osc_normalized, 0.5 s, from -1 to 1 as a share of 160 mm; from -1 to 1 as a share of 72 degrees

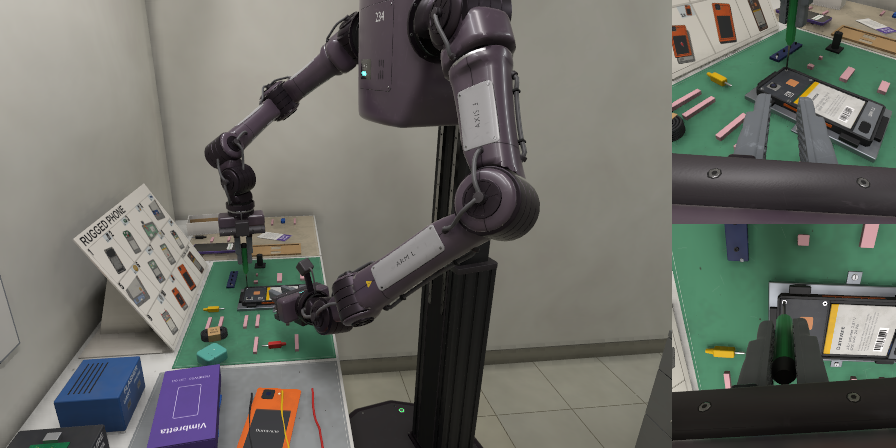R 406 -179 103, 0 1 -100, -100 9 0, 14. L 354 6 90, 31 -93 -21, -95 -31 0, 20. Base. Camera 504 862 562, -30 -89 -34, -95 32 0

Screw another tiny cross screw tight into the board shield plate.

[-0.018, 0.007, 0.000, 0.001, 0.003, -0.806, 1.00, 0.000, 0.000, 0.000, 0.000, 0.000, 0.000, 0.64, 0.000, 0.000, 0.000]
